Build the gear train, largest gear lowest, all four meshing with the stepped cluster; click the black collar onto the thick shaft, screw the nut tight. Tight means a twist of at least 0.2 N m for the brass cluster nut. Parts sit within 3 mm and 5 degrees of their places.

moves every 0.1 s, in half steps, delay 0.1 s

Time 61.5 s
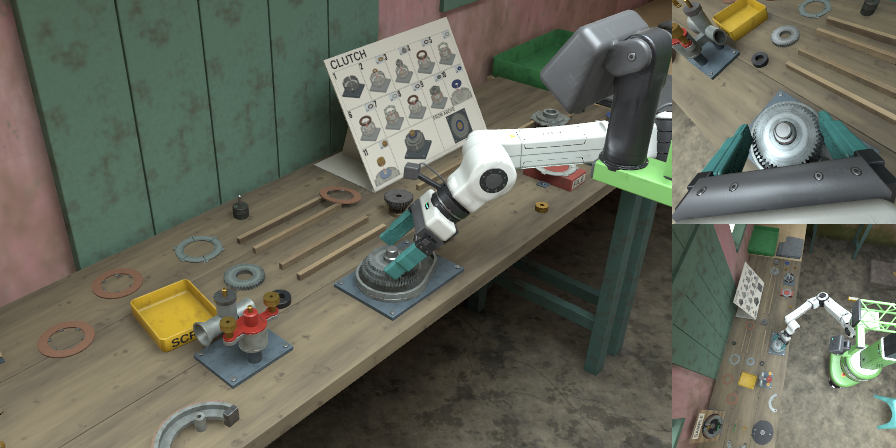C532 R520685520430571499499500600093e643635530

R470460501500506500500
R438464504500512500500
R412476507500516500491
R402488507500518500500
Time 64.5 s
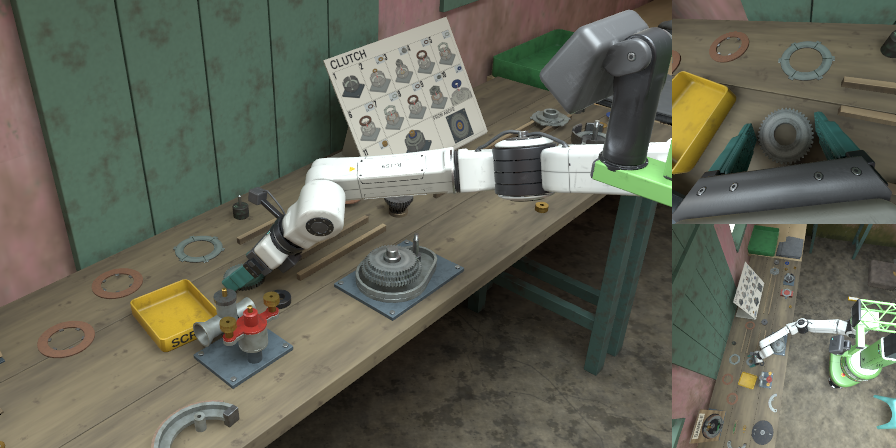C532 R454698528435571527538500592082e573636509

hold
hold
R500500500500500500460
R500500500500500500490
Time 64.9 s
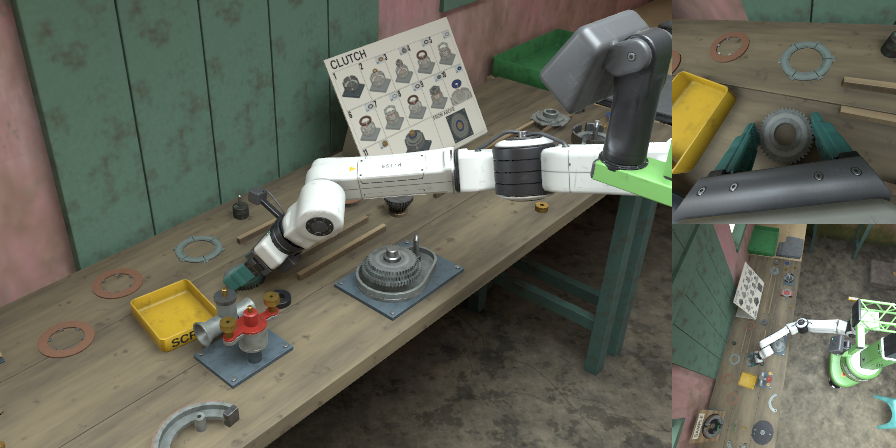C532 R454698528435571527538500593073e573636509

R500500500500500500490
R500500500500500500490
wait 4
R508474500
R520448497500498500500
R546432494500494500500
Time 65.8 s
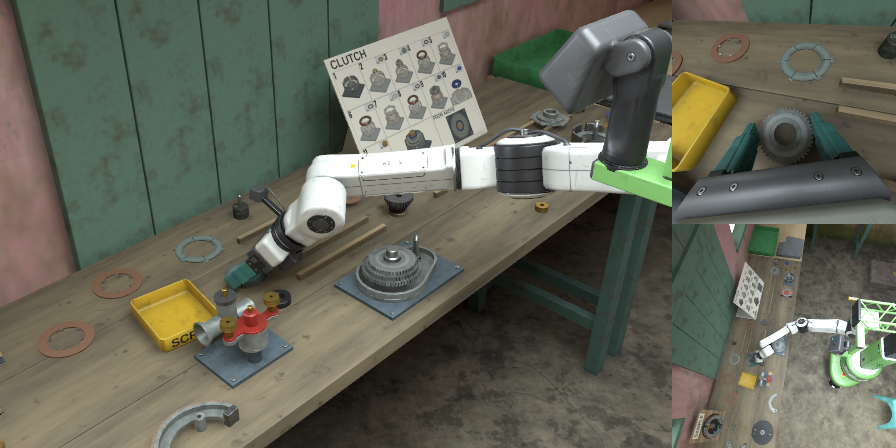C532 R455694528435571527538500593072e574636510

R574436491500492500500
R594444491500492500500e596484563
R600454489500492500500e600486555
R602462488498492500500e602490546
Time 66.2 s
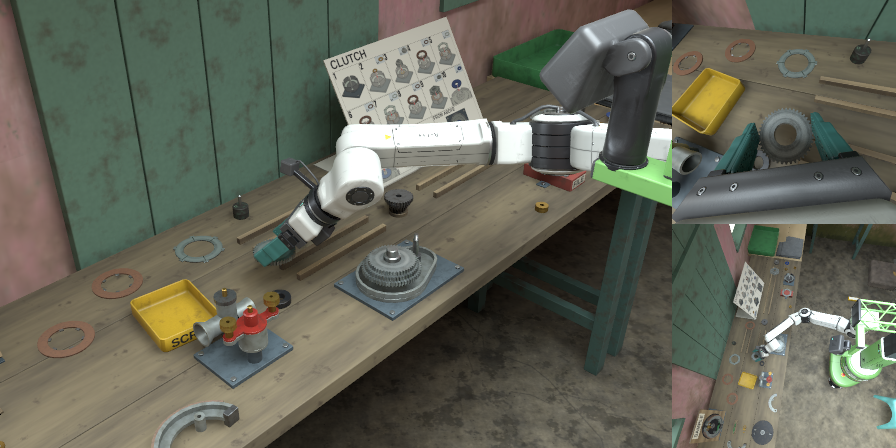C532 R471682526433571524533500594072e589632522

R604466488498490500500e603492538
R606464488500490500500
R606466486500490500500
R606470486500490500500
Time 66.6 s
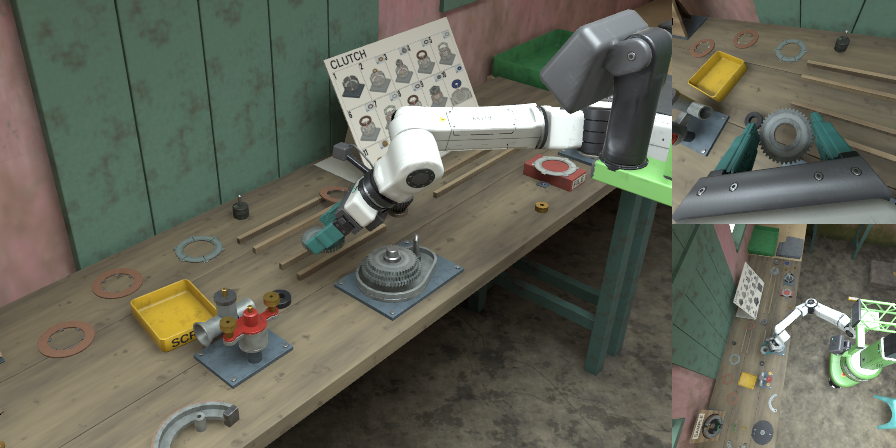C532 R493675524432570519527500596072e611630530

R604474488500490500500
R600486489498492500500
R590502489498492498500
R560520492
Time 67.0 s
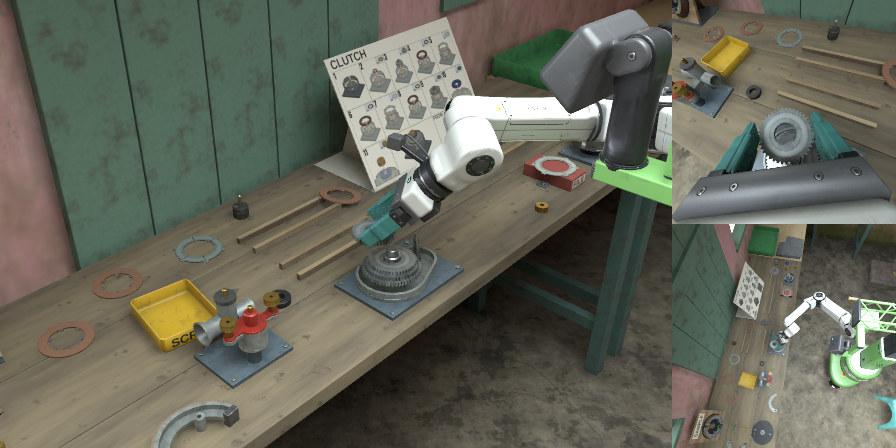C532 R514671521431570515521500598072e633629533

R528528497500496500500
R508522498
R504510500
hold
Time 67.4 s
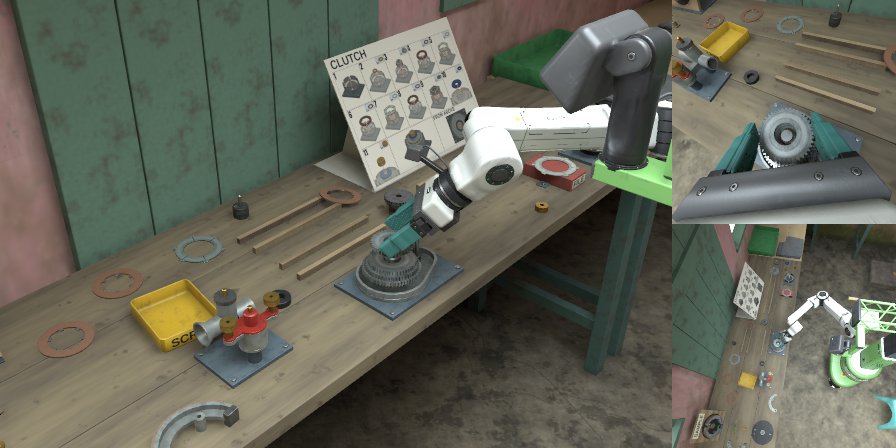C532 R520676520431571513519500598072e642631531

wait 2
R500500500
R500506500
R500510498
R502510498
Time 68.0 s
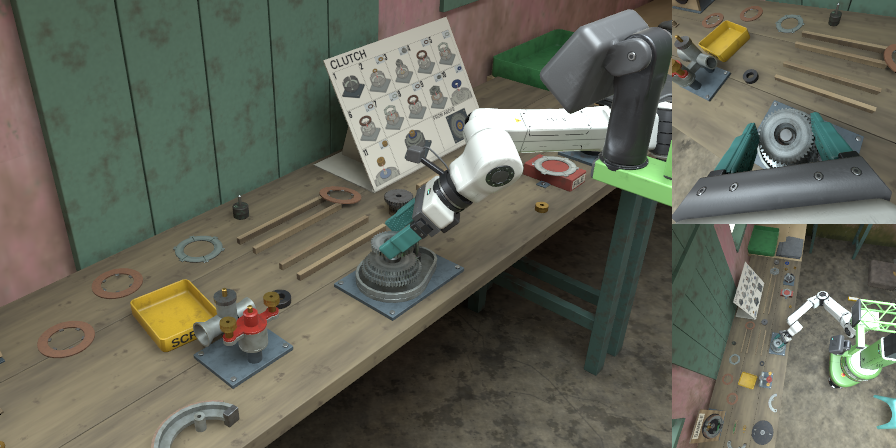C532 R520677521431571513519500598072e642632531

R502510500e500500500
R500510500
R500510500
R500510500
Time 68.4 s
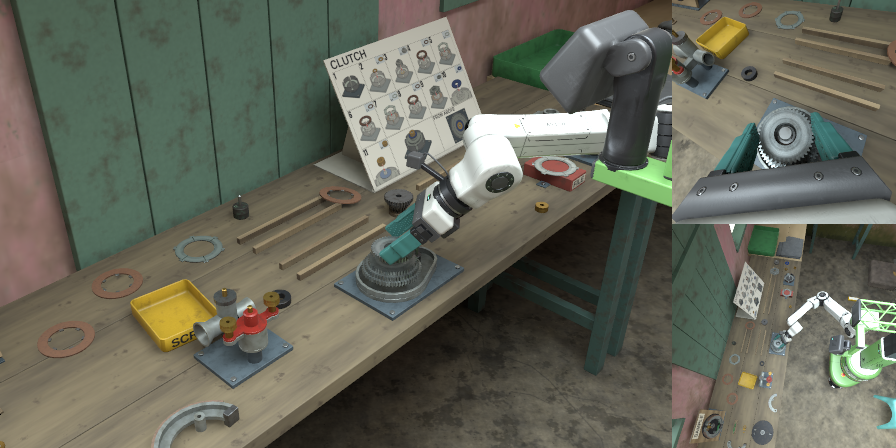C532 R520680520431571513519500598072e642633531

R502510500
R502510500
R502510500
R500508500
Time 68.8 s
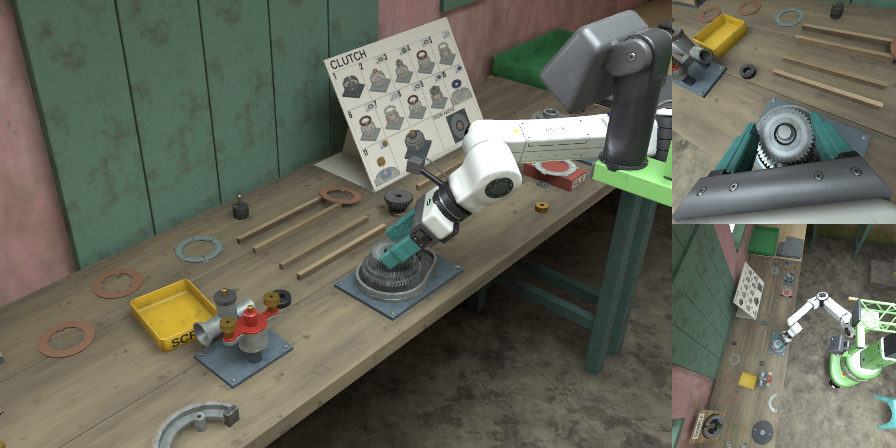C532 R520682520430571513519500598072e642634530

hold
hold
R500500500500500500510
hold
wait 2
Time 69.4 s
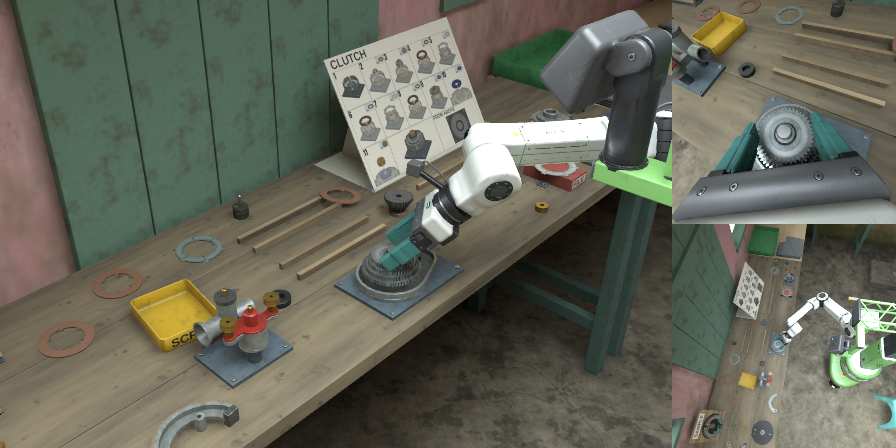C532 R520683520430571513519500598072e642635530

hold
hold
R502494500500502500500
R502476508500504500500
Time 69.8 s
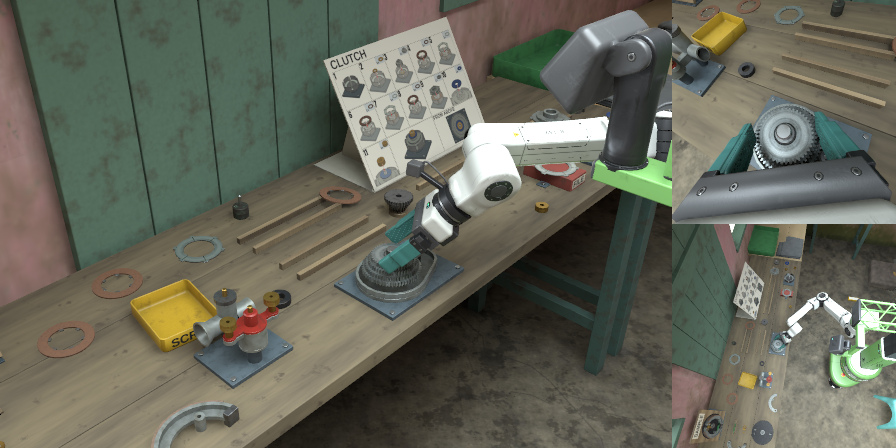C532 R520683521430571513519500598082e642635530

R505458526500508500486
R510456560500516498500
R515466590498526498500
R520478607498530498500
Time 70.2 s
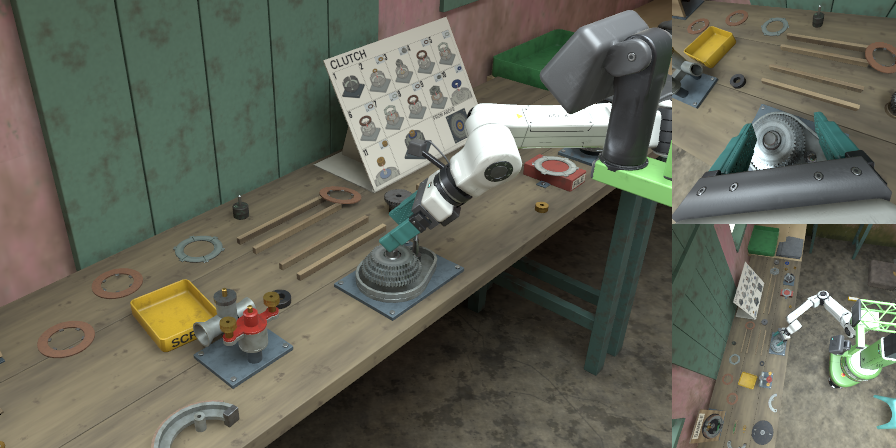C532 R522675529432571519528500596076e643631531

R522486611500532498500
R522492613500532498500e502482504
R522496611500532498500
R522500613500532498500
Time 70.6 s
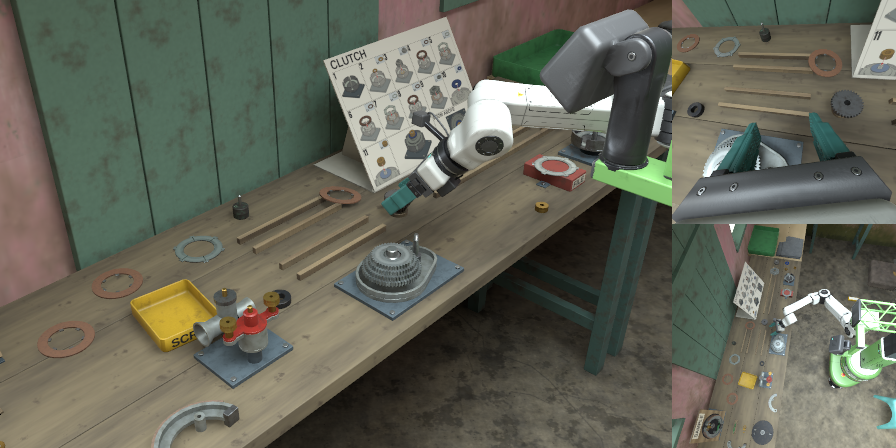C532 R526673553440572533549501587068e645628532

R522508609500532498500
R520520601500530498500
R517530583500526498500
R510538552500516498500
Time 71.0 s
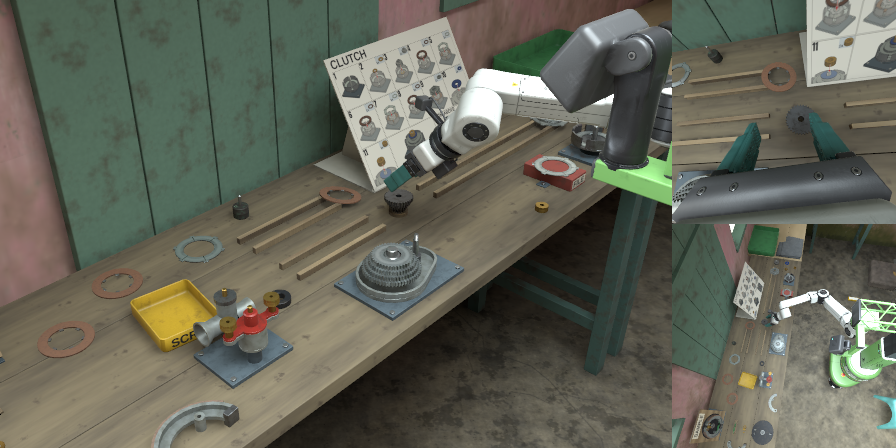C532 R531676576450574545567500574068e642627532

R505536520
R500524502
R502510500
R500502500
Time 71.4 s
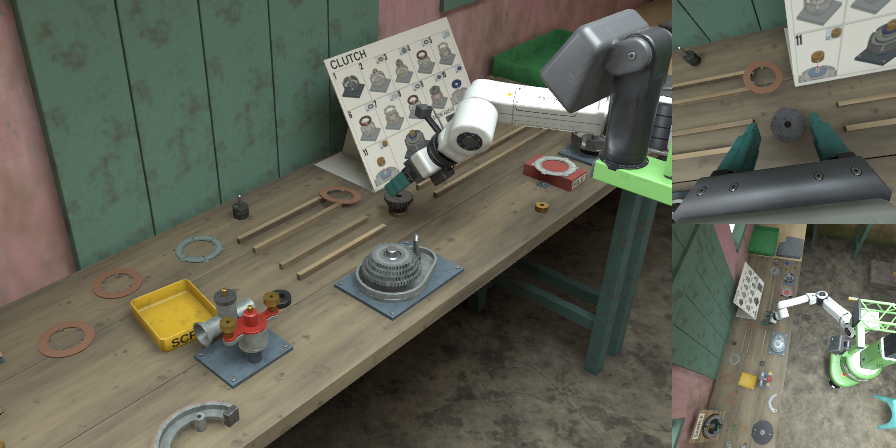C532 R532682580452574548571500571068e640630532

hold
R500500500
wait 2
R498502500
R492516510
R487532520500502502500
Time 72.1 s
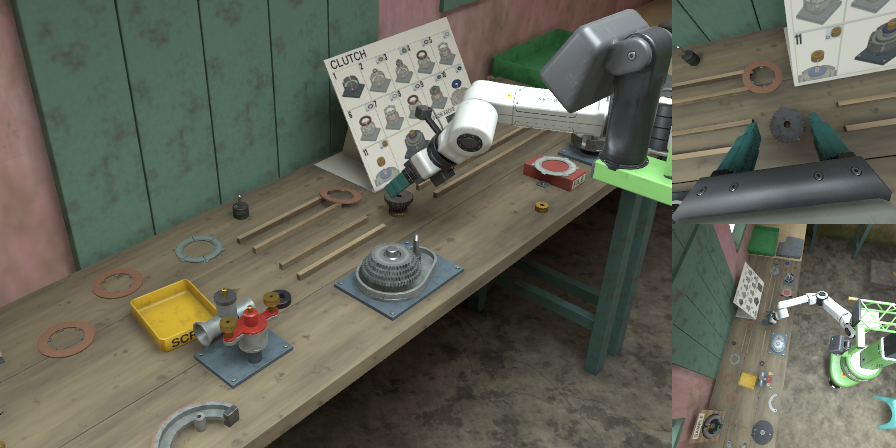C532 R532683580452574548571500571068e639631532

R487538518
R490532510
R496518504
hold
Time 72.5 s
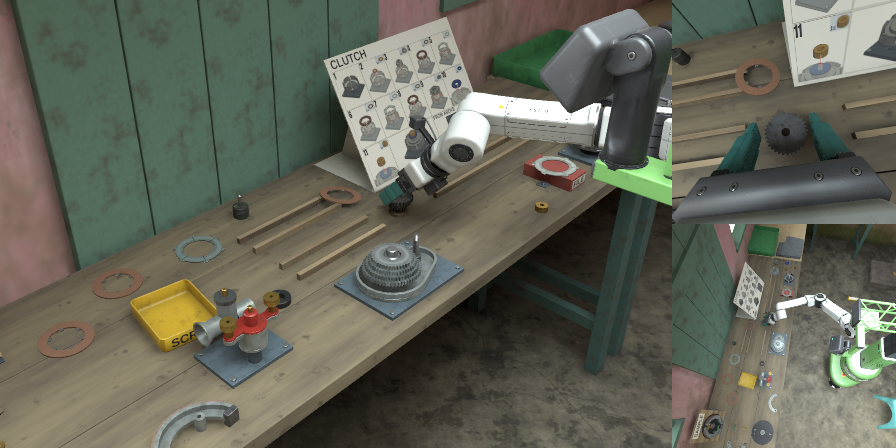C532 R529690584452574548571500570068e635634531

hold
R502498500500500500460
R502498500500500500460
R500498500500500500460
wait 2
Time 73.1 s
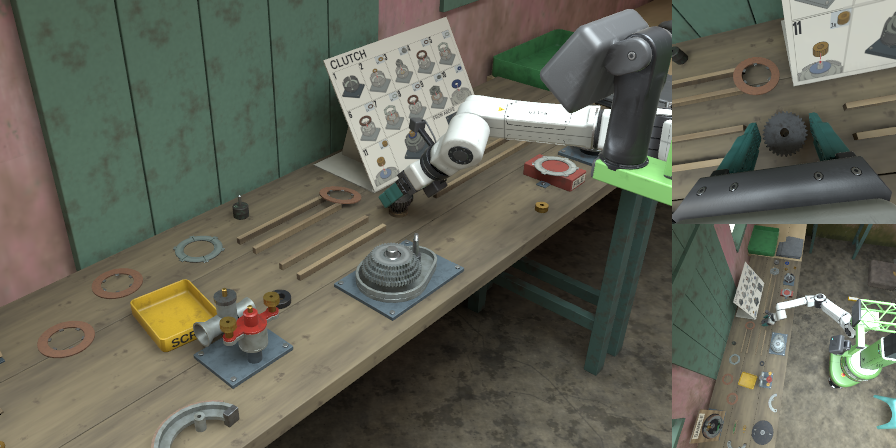C532 R529690584452574548571500570068e635635531

R500500500500500500460
R500500500500500500490
R500500500500500500490
R500500500500500500490
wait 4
R500474500
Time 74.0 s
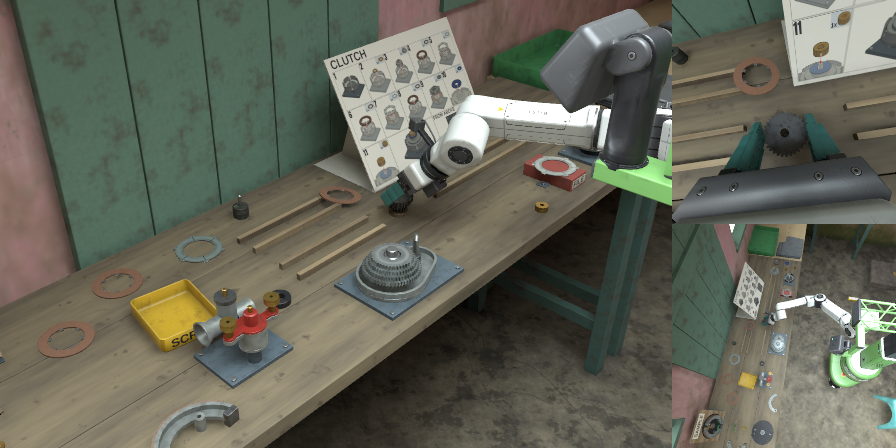C532 R529690584452574548571501570056e635634531

R500448498500498500500
R499430484502490500500
R503434468502482500500
R502446450500474500500
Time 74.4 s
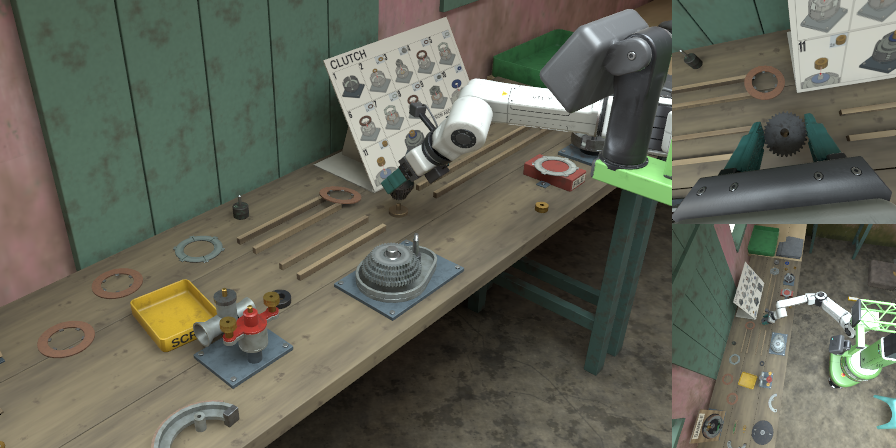C532 R529681582450574546568500574056e637630532

R502460440500468500500
R502472436500464500500
R502476434500464500500
R502478434500464502500
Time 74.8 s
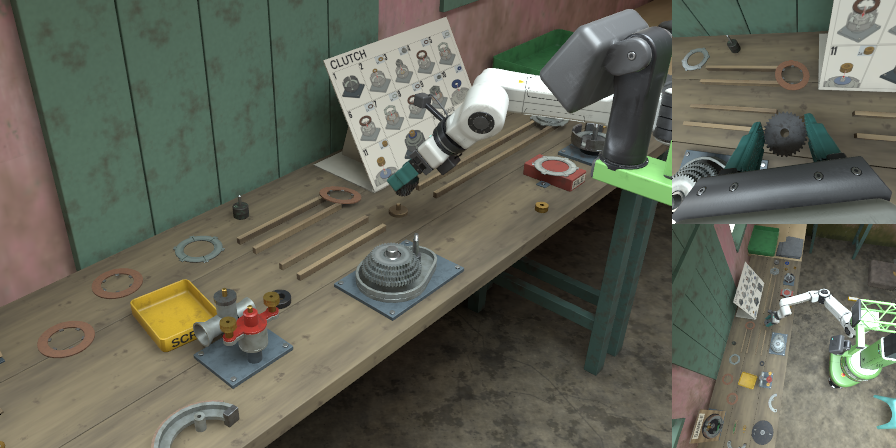C532 R530673569441574533549500587056e644627532

R504480434498464502500
R504480434498462500500
R504480432500462500500
R504482432500464500500
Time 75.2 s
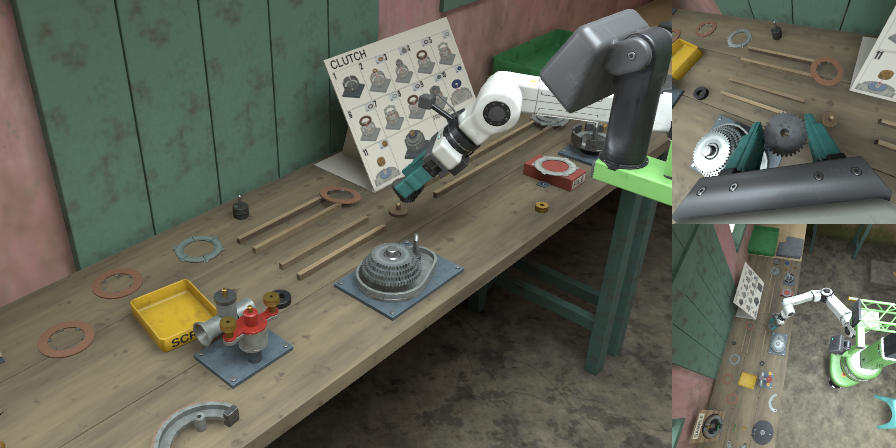C532 R530669555434574516524500597056e650627531

R506482432500464500500
R504484434500464500500
R506488436500464502500
R506500440500468502500
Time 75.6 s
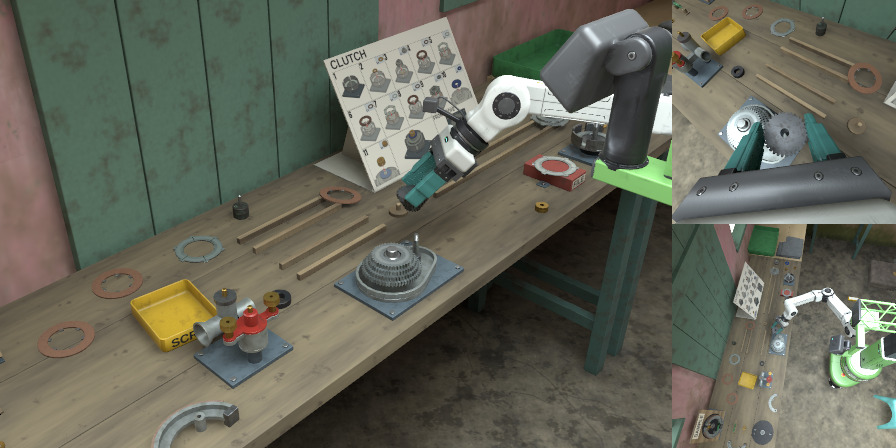C532 R531666541433574498498500600056e652628530

R506510448500472500500
R503522464498482500500
R501528482498490500500
R502520496
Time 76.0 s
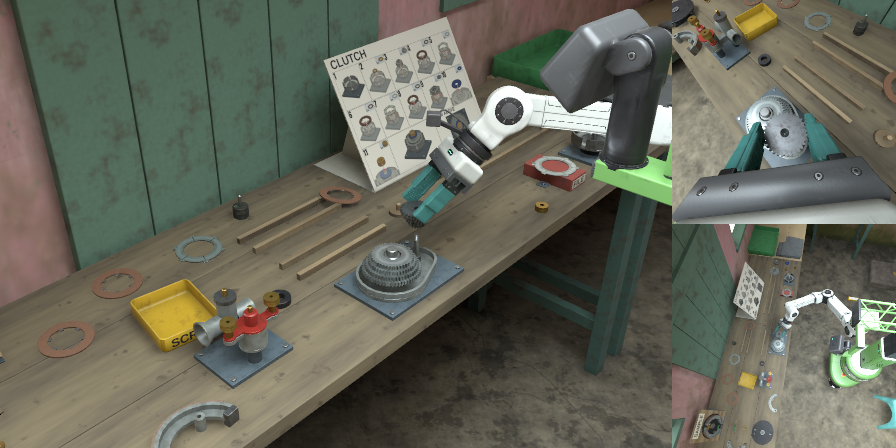C532 R532669531434573486480500598056e653632529

R500508498
R500500500
R500500500
hold
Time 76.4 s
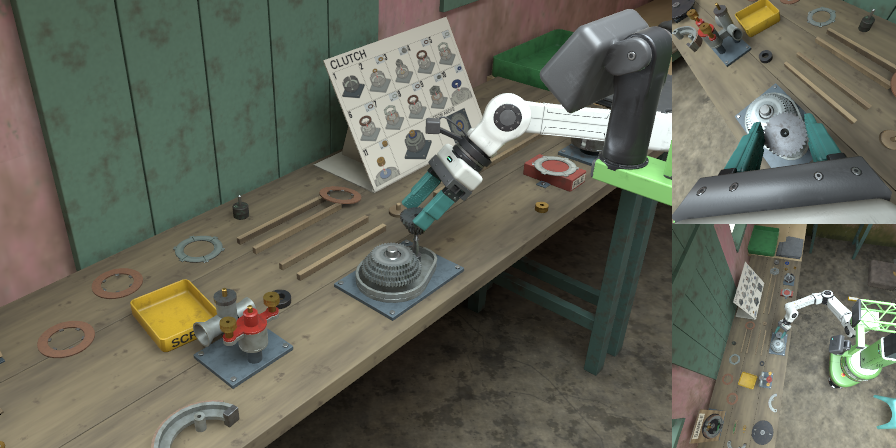C532 R532671531434574485479501598056e652634528

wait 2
R502500500
R502504500
R500508500
R500510500
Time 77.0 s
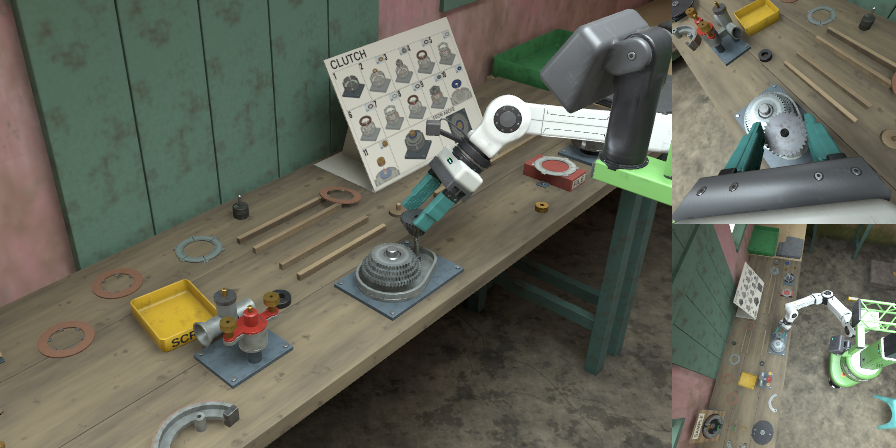C532 R532672531434574486479501598056e653634528

R500510500
R502508500
R502508500
R502510500
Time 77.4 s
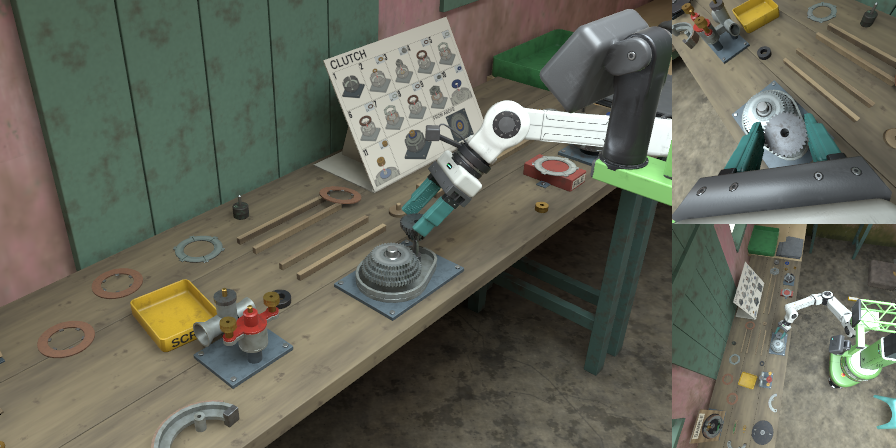C532 R532675531434574486479501598056e652636527

R500510500
R500508500
R500508498
R500510498
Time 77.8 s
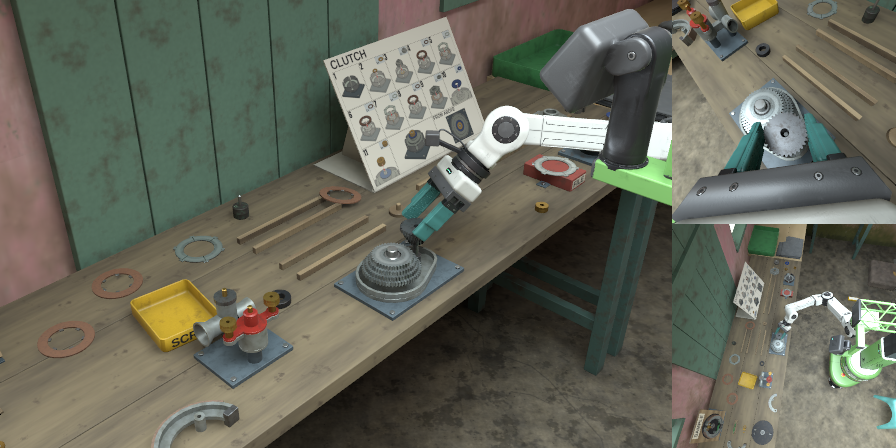C532 R532677531434574486479501598056e652637527

R502510500
R502508500
R500508500
R500510500
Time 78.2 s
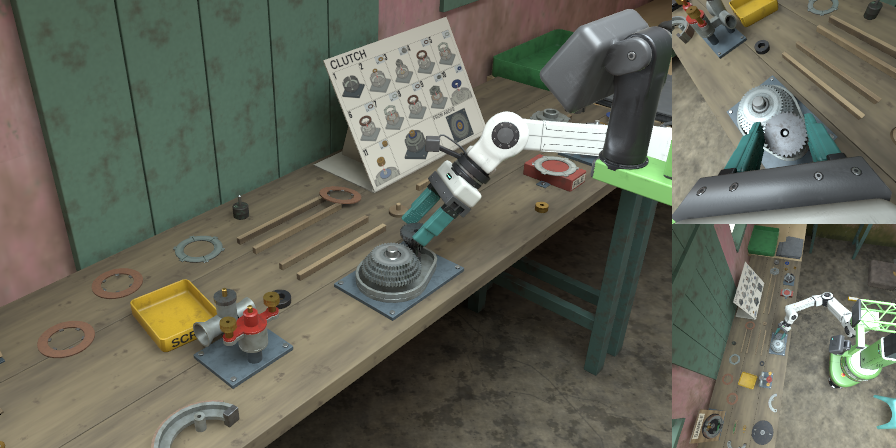C532 R532680531434573486479501598056e653639526

R500510500
R502508500
R502508500
R502510500
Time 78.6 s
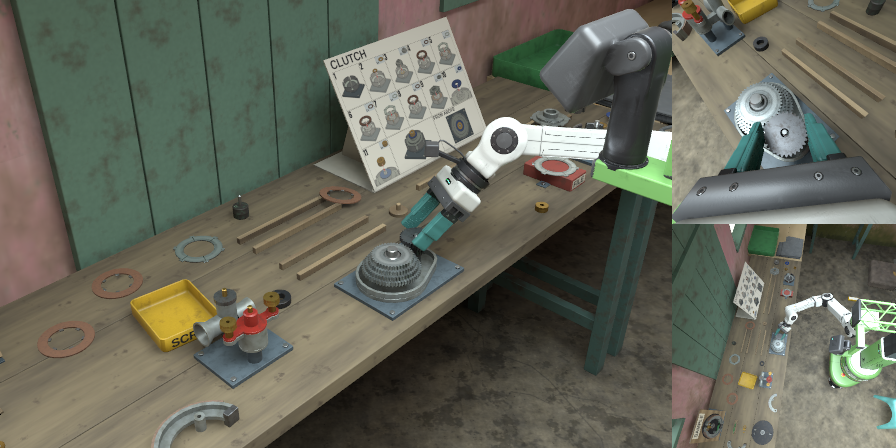C532 R532682531434573486479501598056e652640526

R500510500
hold
hold
R500500498500500500510
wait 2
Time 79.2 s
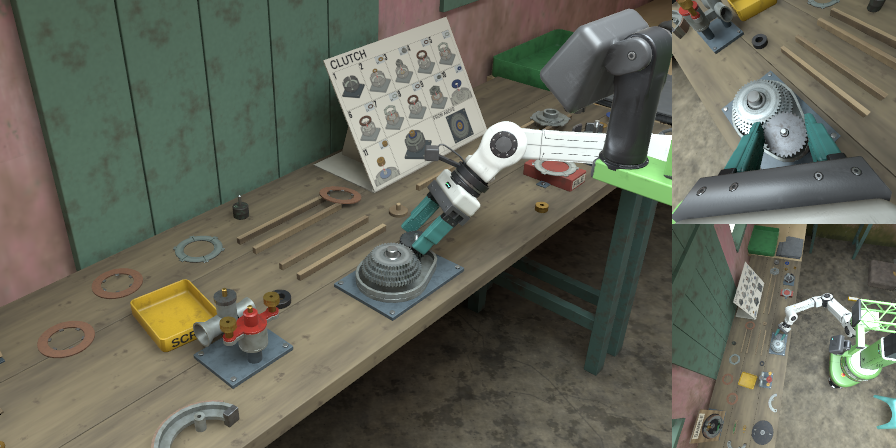C532 R532684531434573486479500598056e652641525

hold
R500500500
hold
R500494500
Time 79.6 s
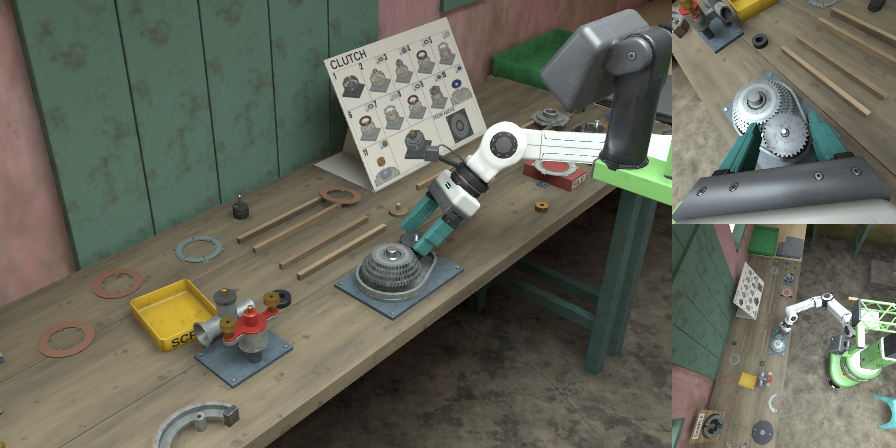C532 R532684531434573486479501598066e652641525

R494476496500502500500
R482460493500504500500
R453458482502512500500
R427464471502518500487
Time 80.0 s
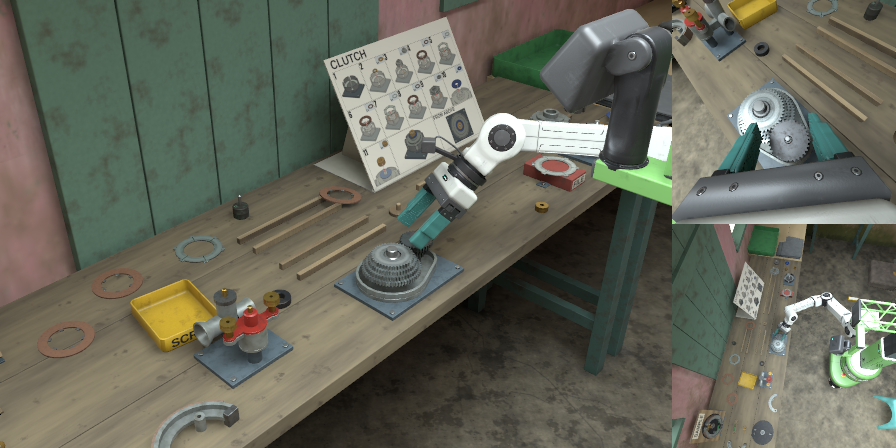C532 R529679530433574487482501598066e651638527

R413474463500522500500
R411484463500524500500
R409490461500524500500
R407494461500524500500
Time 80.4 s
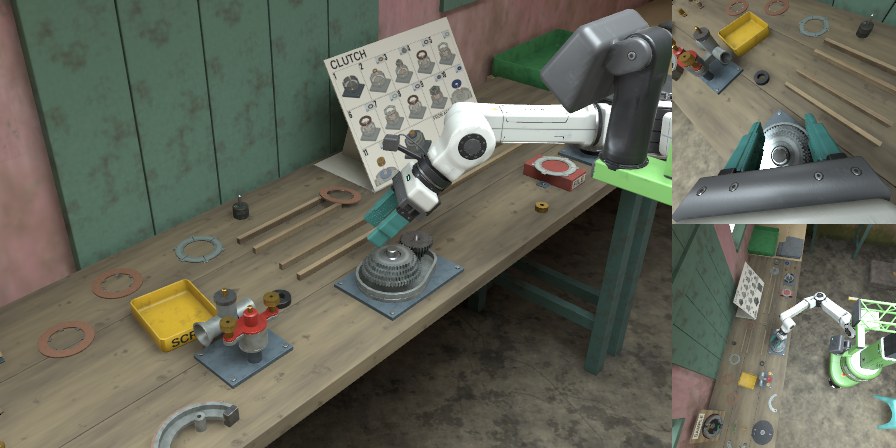C532 R511674523433574498498500600053e635631532

R409498461500524500500
R409504461500524500500
R411512463502524500500
R415524465502524500500
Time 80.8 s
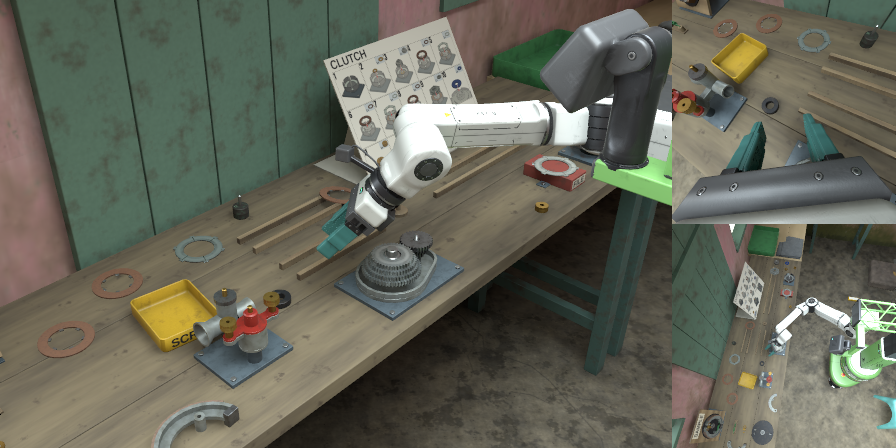C532 R491674514433574510515500599053e613629531

R429544468500520500500
R447562476500516500500
R472560489
R492548496
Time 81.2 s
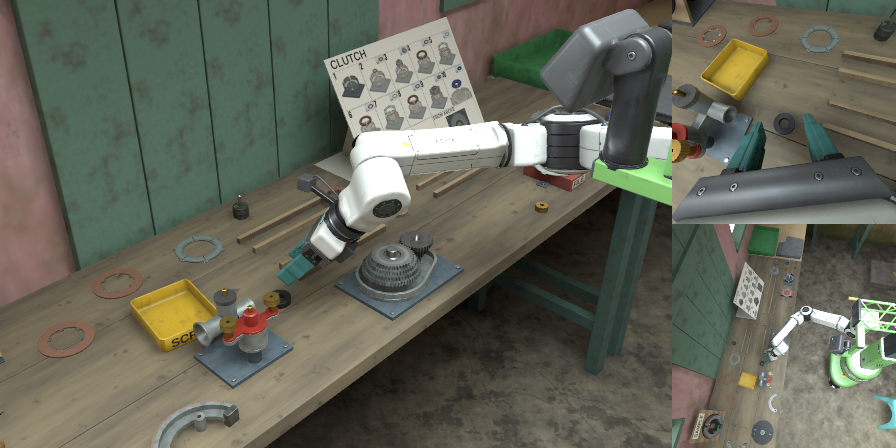C532 R477684508436574519528500596053e594633524

R500528500
R502512500
hold
hold
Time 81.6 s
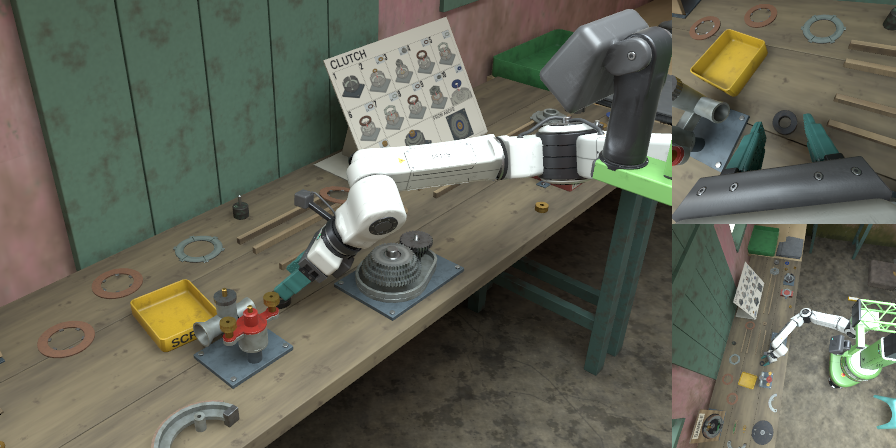C532 R476690508435574519528500596053e593637522

R500500500
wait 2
R498502500
R482514505
R466528507
R468536507500502500500
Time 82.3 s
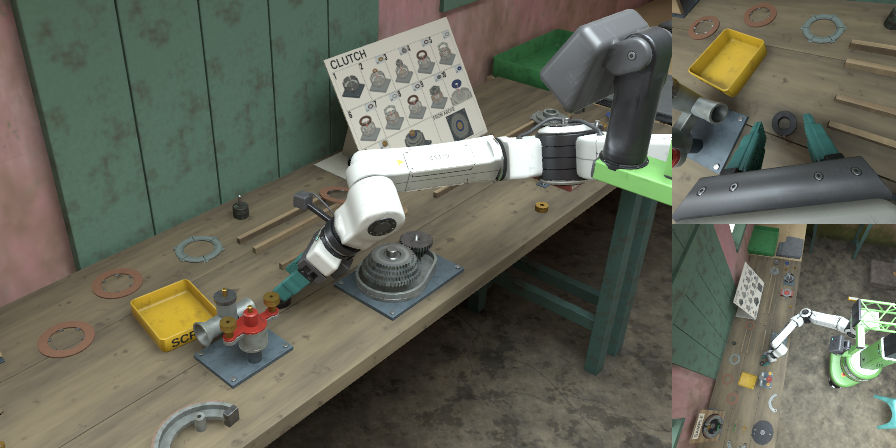C532 R475691509435574519528500596053e592637521

R482532505
R494518502
hold
hold
